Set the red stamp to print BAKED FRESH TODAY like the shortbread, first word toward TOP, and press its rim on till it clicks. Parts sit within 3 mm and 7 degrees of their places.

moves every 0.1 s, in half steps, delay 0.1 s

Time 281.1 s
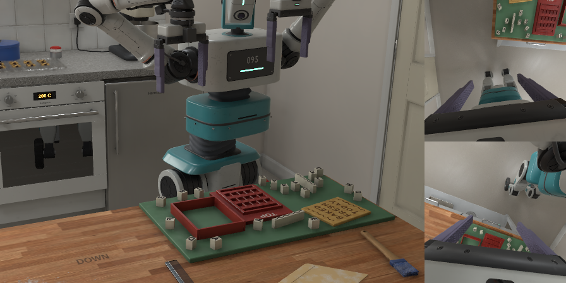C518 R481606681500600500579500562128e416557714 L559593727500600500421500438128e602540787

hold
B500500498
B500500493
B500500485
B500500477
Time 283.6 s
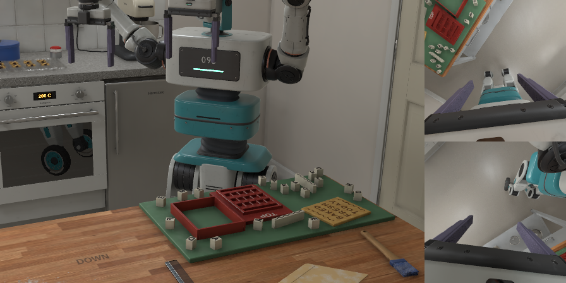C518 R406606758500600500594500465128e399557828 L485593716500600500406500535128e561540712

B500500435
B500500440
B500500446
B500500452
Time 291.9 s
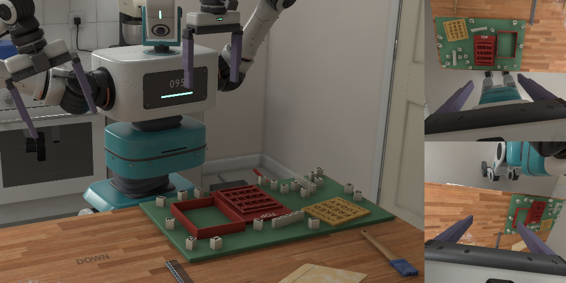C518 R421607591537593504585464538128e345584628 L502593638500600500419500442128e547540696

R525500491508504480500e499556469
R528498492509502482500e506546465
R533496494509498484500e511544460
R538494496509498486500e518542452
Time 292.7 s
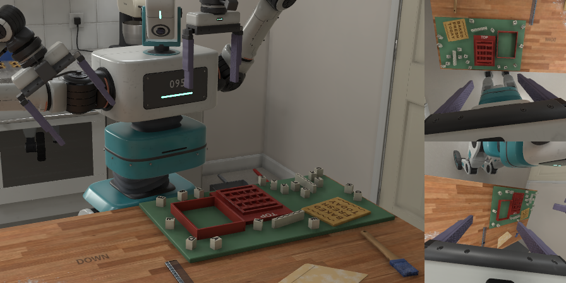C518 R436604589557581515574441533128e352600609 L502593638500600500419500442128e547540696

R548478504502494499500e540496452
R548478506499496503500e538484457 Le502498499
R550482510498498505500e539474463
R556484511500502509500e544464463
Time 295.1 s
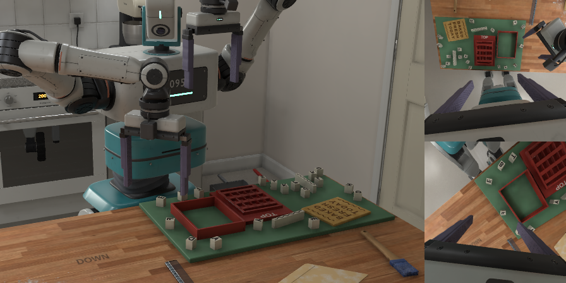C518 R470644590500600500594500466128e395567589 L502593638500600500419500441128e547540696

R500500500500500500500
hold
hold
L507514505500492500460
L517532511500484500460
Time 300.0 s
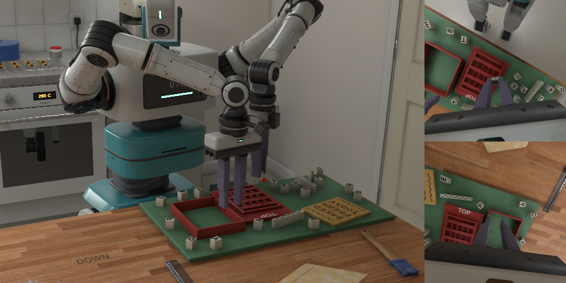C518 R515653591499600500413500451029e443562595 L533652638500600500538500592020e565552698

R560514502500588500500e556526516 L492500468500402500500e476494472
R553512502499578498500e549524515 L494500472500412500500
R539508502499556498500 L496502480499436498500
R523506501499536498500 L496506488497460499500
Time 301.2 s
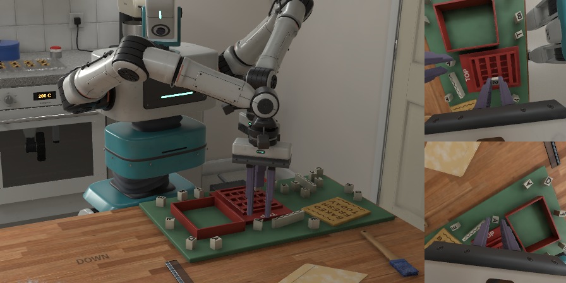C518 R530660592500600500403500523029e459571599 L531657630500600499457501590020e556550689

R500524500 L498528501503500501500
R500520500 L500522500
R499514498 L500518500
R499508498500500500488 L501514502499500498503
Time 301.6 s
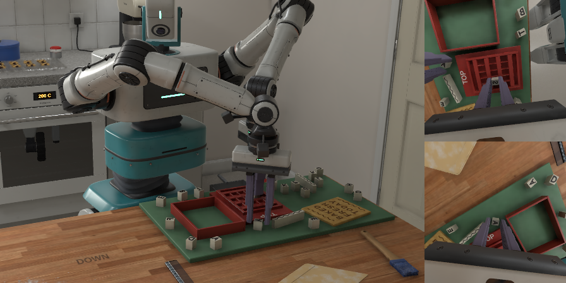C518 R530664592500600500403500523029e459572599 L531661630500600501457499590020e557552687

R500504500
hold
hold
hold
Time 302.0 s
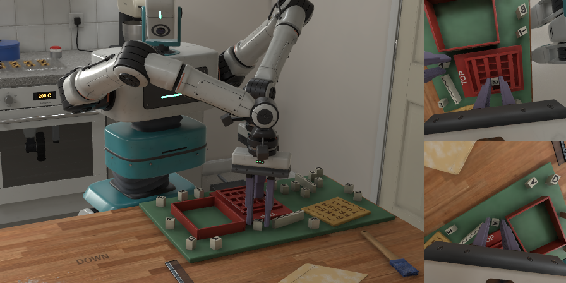C518 R530665592500600500403500523019e460573599 L531663630501600500457500590023e556552686

hold
R500494500 L499496498
R500470500 L499474498
R500444500500498500500 L503452501
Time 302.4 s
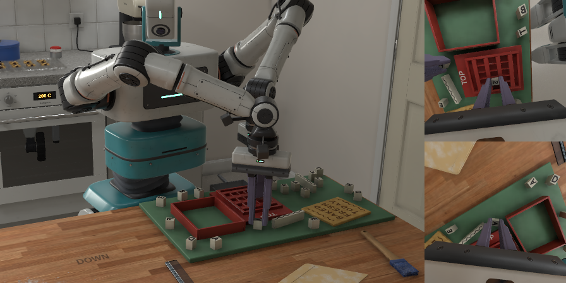C518 R530662592500600500403500523019e459572599 L531660630500600500457500590023e556551687

R498440505500488500500 L514464506500496500500
R498454513500474500500 L531488511501492502511
R497476520500452500500 L557498518501484502500e538512534
R496494527500432500500 L584500526500478500500e566532551
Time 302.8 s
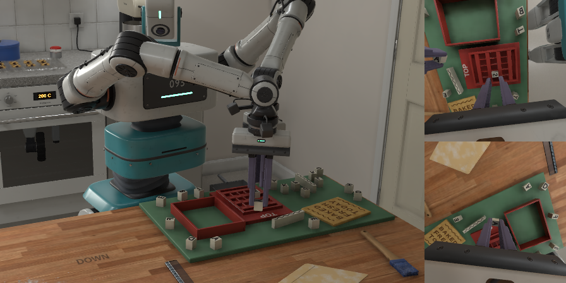C518 R530652594500600500400500502019e457568600 L538655632500600500451500587033e561551694

R495500534500418500500 L601500533500474500500e585552566
R495500537500410500500 L609500535500470500500e586568572
R495500537500408500500 L612502536501470497500e575576574
R493502538501408502500 L612502536501470497500e556568568
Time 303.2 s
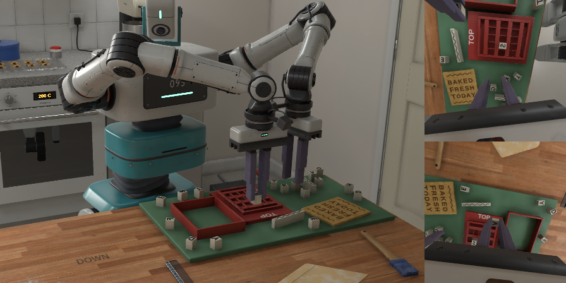C518 R529652602500600500421500439019e455568598 L562656640500600500434500575034e579565710

R493500538501406502500 L612500536502470499500e540556563
R494500540500406500500 L609500535500472500500e526544554
R494500540502408499500 L604500534499474498500e519538544
R493500538503410501500 L593500530501476497500e515534533
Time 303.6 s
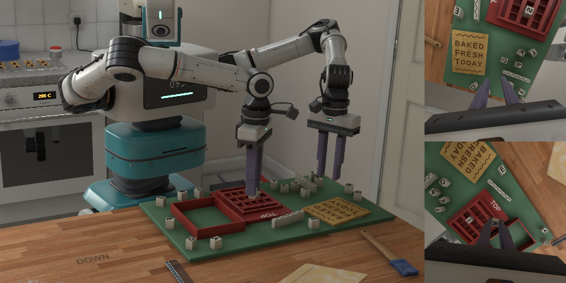C518 R527652610500600500472500404019e455570597 L583656647499600500420499560034e585574720

R494500535500414500500 L566502522502482499500
R496502531500422500500 L539508513502490499500
R496504522500444500500 L518512504501496497500
R496506514500466500500 L506518499499498498500
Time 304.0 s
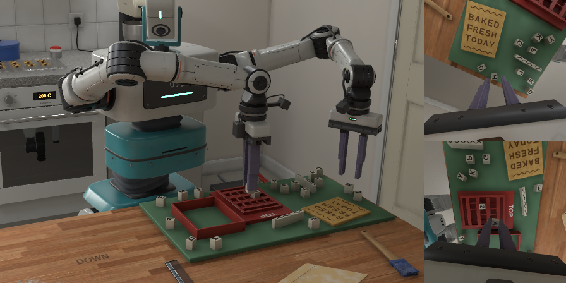C518 R526652618500600500536500407019e455573595 L596657651500600500414499550034e587580725

R498512505500484500500 L500514500
R501518502
R500514500
hold
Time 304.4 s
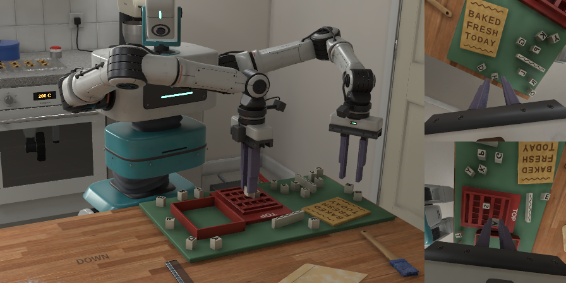C518 R526655618500600500543500410019e456574595 L596659651500600500413500550034e587580725

R500500500
hold
R500502500
R500514500 L499510498
R499526498 L499522498500498500500
R500526500 L499526498
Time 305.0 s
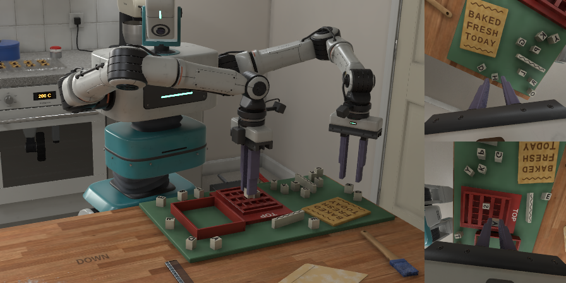C518 R526658618500600500543500410019e456576594 L596660651500600500413500550034e588581725

R500522500 L500522500
R500518500500498500500 L500514500
R500514500500498500503 L500508500500500500485
hold
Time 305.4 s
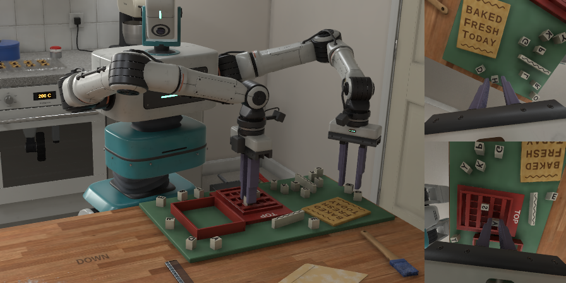C518 R526662618500600500543500410019e456578594 L596664651500600500413500549034e588582724

hold
hold
hold
hold
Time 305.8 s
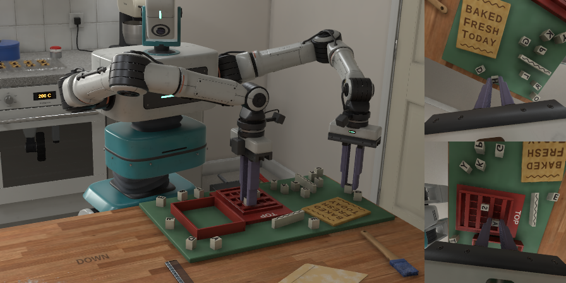C518 R526663618500600500543500410022e457578594 L596665651500600500413500549020e588582724

R500496500 L500494500
R500472500e497482506 L500468500
R498452501500502500500e490470507 L497444499
R489464506500512500500 L487442498500504500500
R478488514500528500507 L472454490500508500500
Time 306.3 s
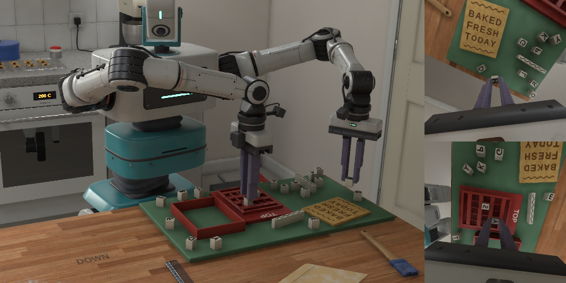C518 R525656618500600500542500409022e455573595 L596656651500600500413500550020e587579725

R456500528500552500500 L448476482500516500500
R436498538500576500500 L424492477500522500500
R422498546500590500500 L406498473500526500500
R417500548500598500500e456444514 L400502469500530500500e488478456
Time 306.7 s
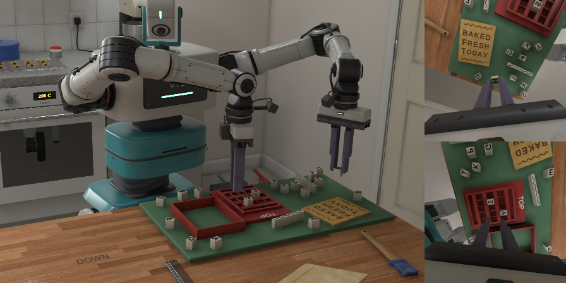C518 R516656624500600500506500400029e450568595 L585652647500600500419500559020e586577722

R419500547503596501500e459444521 L399502467500530500500
R428500543503586501500 L400500469501530502500
R449504532501562502500 L398500470501530502500
R469508519501538502500 L400500469500530500500
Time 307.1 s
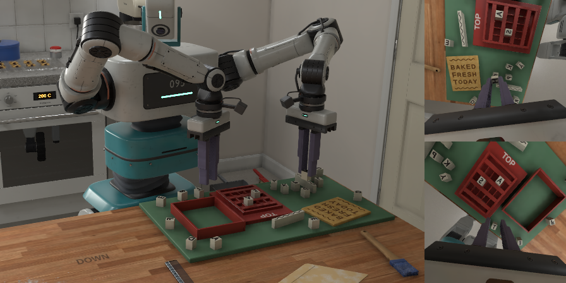C518 R499655634501600500440500420029e440556599 L562652641501600500435500576020e583572711

R487514509501518502500 L407500470498528501500
R496518502 L415500472499524503500
R500512500 L439504483501518502500
L465508489499510503500
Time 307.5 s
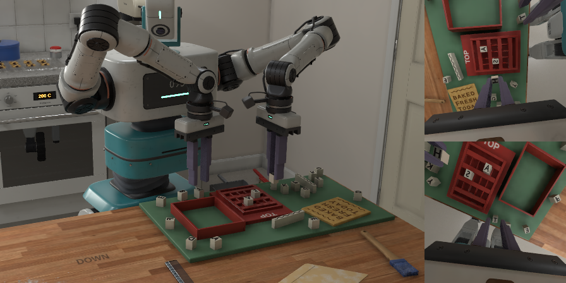C518 R495658637500600500426500432029e440554600 L541652634501600500452500588020e577569698

L484514495499504503500
L495518498
L500512500
hold
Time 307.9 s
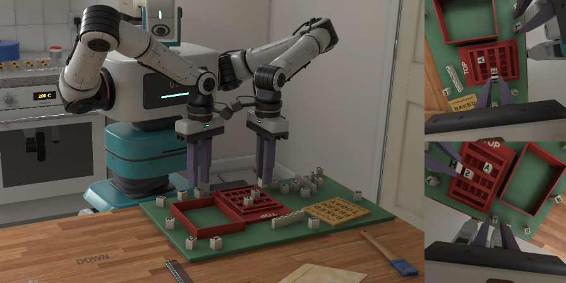C518 R495659637500600500427500432029e440555600 L536655633500600501457499590020e576570694

hold
hold
R502512499 L500514500
R502524499500498500500 L500526500
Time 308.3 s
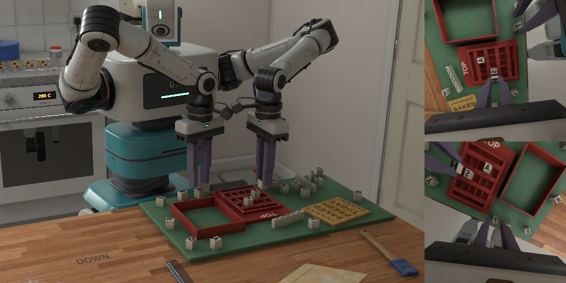C518 R495659637500600500427500432029e440555600 L536656633500600500457500590020e576570694

R501526502 L502528499
R501520502 L500522500
R500514500 L500518500499500498500
R500508500500500500484 L500514500499500498503
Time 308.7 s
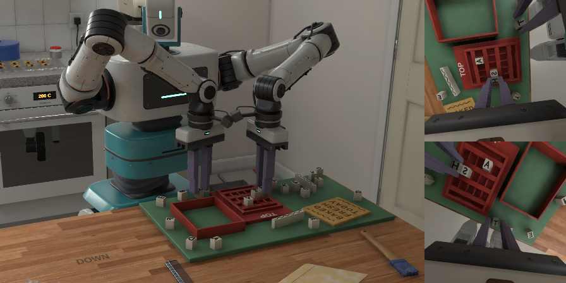C518 R495664637500600500427500431029e444557600 L537662633500600500457500590020e577573692

R500504500
L500502500
hold
hold
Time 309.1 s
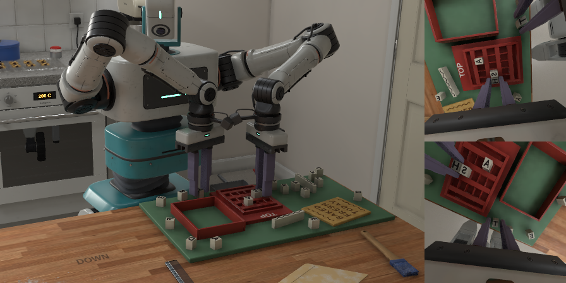C518 R495665637500600500427500431017e444557600 L537663633500600500457500590023e577573692

hold
R500494500 L500496500
R500468500 L500474500e496482509
R502444499 L501452502
R508442498500504500500 L506462508500504500500
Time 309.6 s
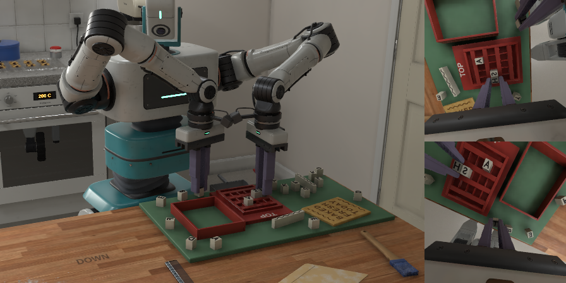C518 R495660637500600500427500431015e441555600 L537659633500600500457500590023e576570694

R520454494500510500500 L517488516500508500510
R541476487500520500500 L536500529500514500500
R557494484500526500500 L549500542500520500500
R563500483500530500500 L555500548500522500500
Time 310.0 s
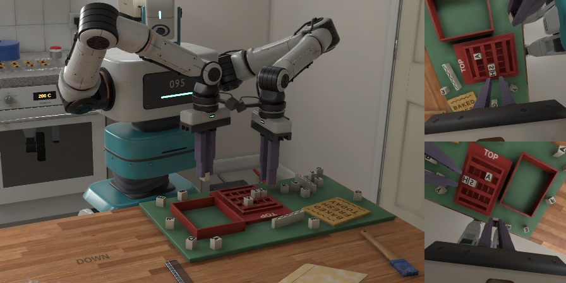C518 R502652635500600500420500440015e443554602 L542655638500600500464500593023e580571703

R561502483500530500500 L552502547500522500500
R545504487500522500500 L539504536500516500500
R528506492500512500500 L523506522502508499500
R512514496 L509512509502504499500
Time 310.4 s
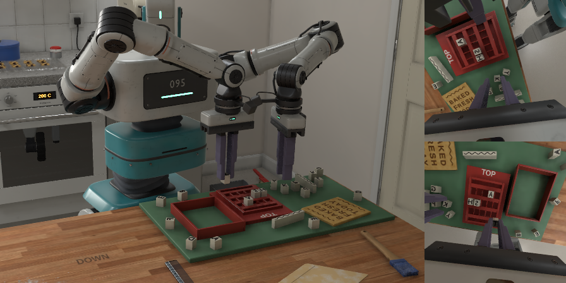C518 R513652632499600500410500456015e450556604 L552656647500600499478500597033e585575714

R504518498499502498500 L503518501
R500512500 L500514500
hold
R500500500
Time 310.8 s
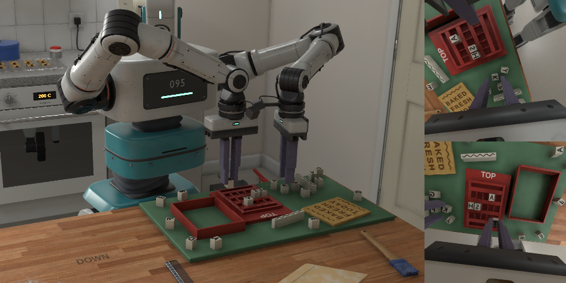C518 R514655631500600500410500457015e451557604 L553659647500600500479500598033e585576713

hold
R500502500 L500502500
R500514500 L500512500
R500526500 L499522503500502500500
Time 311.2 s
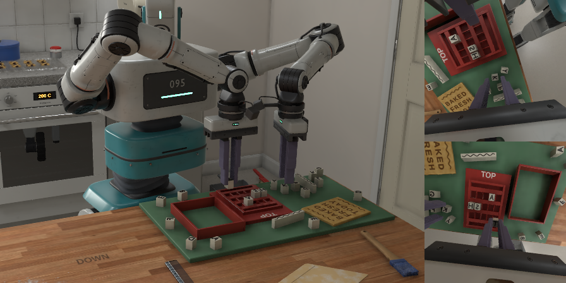C518 R514657631500600500410500457015e452557604 L553660647500600500479500598033e585577713

R500526500 L500524500
R500522500e509502504 L500520500
R500518500 L500514500
R500514500500500500507 L500508500500500500485
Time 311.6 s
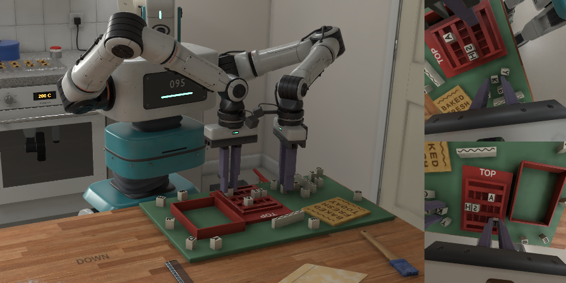C518 R514661631500600500410500457015e453559604 L553664647500600500480500598033e586578712

hold
hold
hold
L500500500
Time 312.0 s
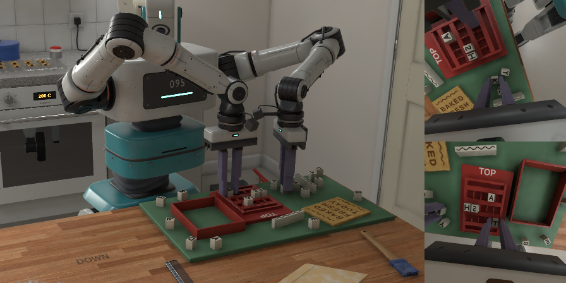C518 R514663631500600500410500457022e454559604 L553665647500600500480500598019e586578712

hold
R500496500 L500494500
R500472500 L500468500
R498452501 L499444498e491472509
R485464501500496500500 L491442491500498500500
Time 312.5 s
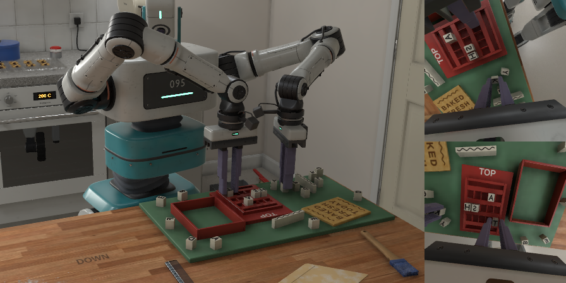C518 R514660631500600500410500457022e453558604 L553662647500600500480500598019e585577713

R467488502500490500511 L483454480500494500500
R437500501500482500500 L471476461500490500500
R412500504500474500500 L457494444500486500500
R399500506500472500500 L445500434500482500500
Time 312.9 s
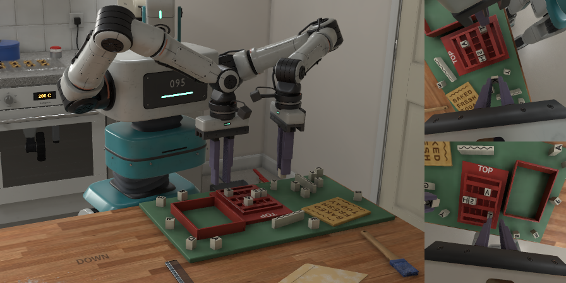C518 R504655632500600500415500448022e441554601 L548652641500600500474500597019e581571704

R402502507501472502500 L442500429500482500500
R428504504501480502500 L446500431500484500500
R456506503501488502500 L452502439500484500500
R479514502501494502500 L465504455498488501500
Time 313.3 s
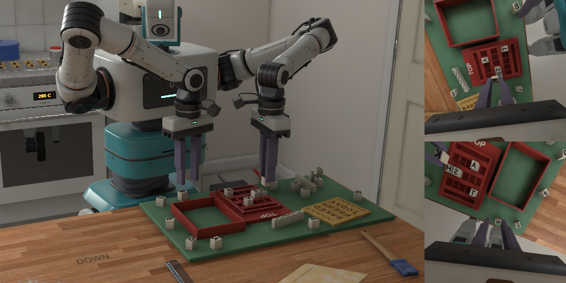C518 R486656633501600500425501434033e430553598 L537652628500600501463499593019e574570691

R494518501 L477508474498494501500
R501512502 L492514489
R503504501 L498518496
L500512500
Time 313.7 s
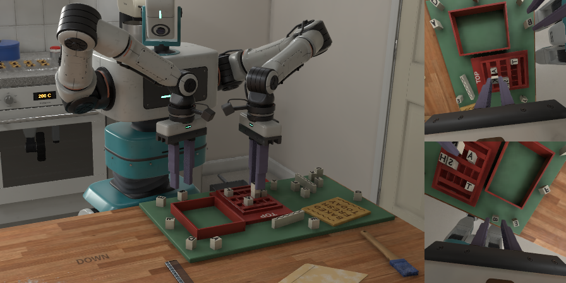C518 R484659633500600500426500432033e429554597 L531654621500600501457500590019e569570683

R500500500
hold
hold
R500512500500498500500 L500514500e497498499
R500522500 L500526500
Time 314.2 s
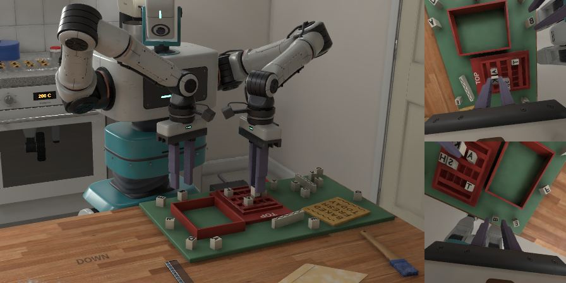C518 R484659633500600500426500432033e430554597 L531656621500600500457500590019e569571683

R500524500 L500526500
R500520500 L500522500
R500514500 L500518500
R500510500498500501485 L500514500500500500503
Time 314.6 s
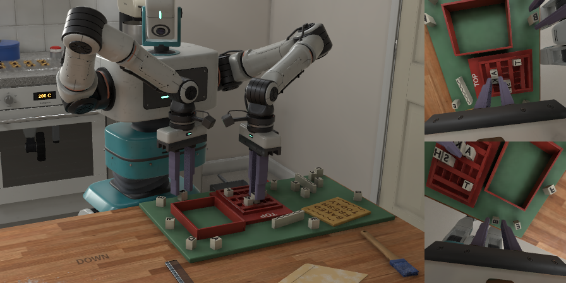C518 R484664633500600500427500432033e433556596 L531661621500600500457500591019e570573681

hold
hold
hold
hold
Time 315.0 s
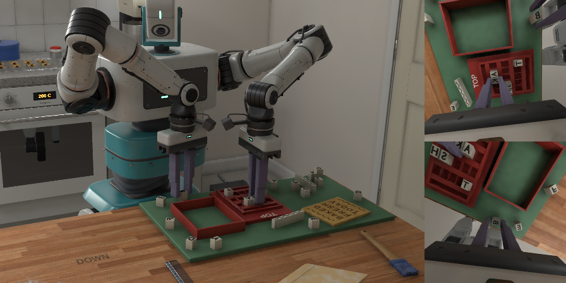C518 R484665634499600500427499432021e434556597 L531662621500600500457500590021e570573681

hold
R500494500 L500496500
R500468500 L500474500
R502444499500498500500 L502452499
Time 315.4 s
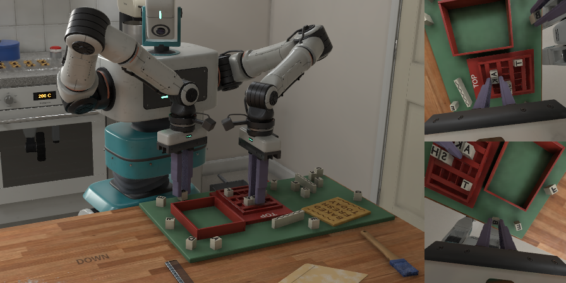C518 R484664634500600500427499432019e433555597 L531662621500600500457500591022e570573681

R509442495500490500500 L508462494500512500500
R522454491500478500500e488496499 L519488485500528500511
R542476480500460500500e511512492 L536500470500552500500
R559494471500444500500e532528483 L552502457500574500500
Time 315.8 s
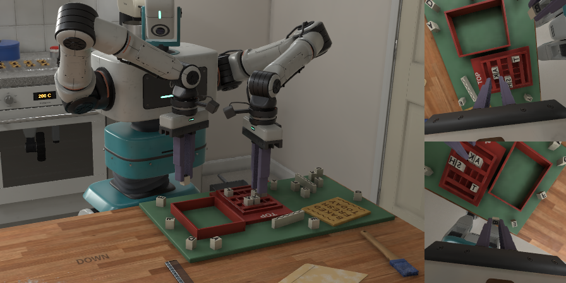C518 R487652632500600499436500423019e429554596 L534655618500600500472500596022e570573682

R570502465500432500500e543538482 L563502449500588500500
R576502464500424500500e548542484 L568500444500598500500
R578500463500422500500e548542488 L569500443500602500500
R577500462499424498500e548540493 L568500444497600499500
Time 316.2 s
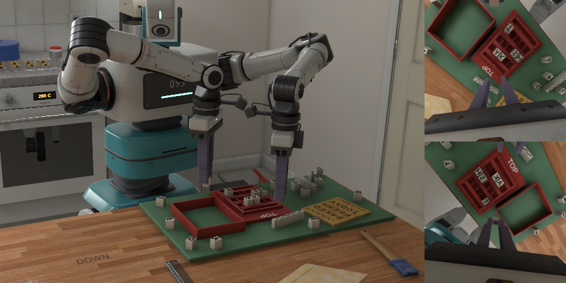C518 R501652625500600500477500403019e437561594 L546655608500600501531499595033e571579679

R572500464499428498500e546538496 L563502449497594499500
R564500471499436498500e541534501 L557500454499584498500
R545504478500454500500e531524504 L541502467499562498500
R528506485499470498500 L525506478497538499500
